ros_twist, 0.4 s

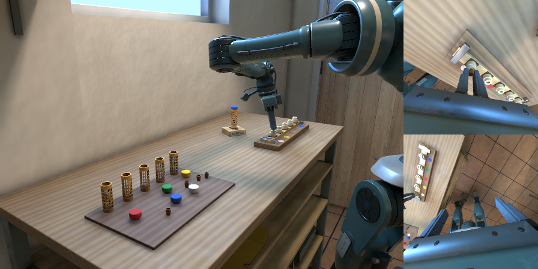R 399 -121 377, 0 0 -100, 0 -100 0, 110. L 419 272 80, -4 -24 -97, 98 -18 0, 12. Base. Camera -690 648 392, 95 -9 -29, -10 -100 0

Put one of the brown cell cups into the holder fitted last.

right_twist: {linear: {x: 0.000, y: 0.000, z: 0.000}, angular: {x: 0.00, y: 0.00, z: 0.00}}
right_gripper: {position: 0.110}
left_twist: {linear: {x: 0.001, y: 0.000, z: -0.010}, angular: {x: 0.00, y: 0.00, z: 0.00}}
left_gripper: {position: 0.023}
cmd_vel: {linear: {x: 0.000, y: 0.000}, angular: {z: 0.000}}
